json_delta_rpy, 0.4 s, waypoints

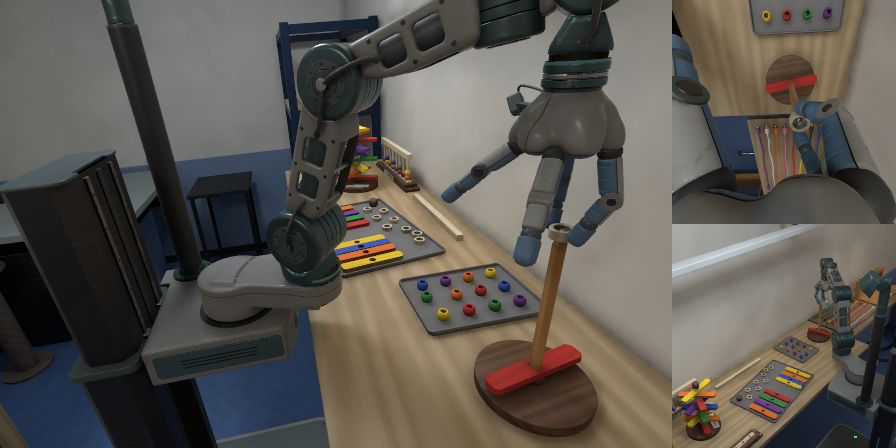R 500 -289 291, 0 0 -100, 66 -75 0, 140, tips 0 -126 136, 32 0 162, 0 32 163, -125 0 137. Base. Camera 177 -643 498, 14 90 -42, 98 -19 -8

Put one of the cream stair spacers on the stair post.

{"arm": {"position": {"x": -2.7, "y": 0.3, "z": -152.6}, "rotation": {"roll": -1.1, "pitch": -19.7, "yaw": 0.2}, "grip": 0.86, "thumb": {"thumb_x": 0.0, "thumb_y": 0.7, "thumb_z": -0.5}, "index": {"index_x": -2.5, "index_y": 0.0, "index_z": -1.1}, "middle": {"middle_x": 0.0, "middle_y": -2.7, "middle_z": -1.1}, "ring": {"ring_x": -0.9, "ring_y": 0.0, "ring_z": -0.8}}, "base": {"forward": 0.1, "left": 0.0, "turn_left": 0.0}}
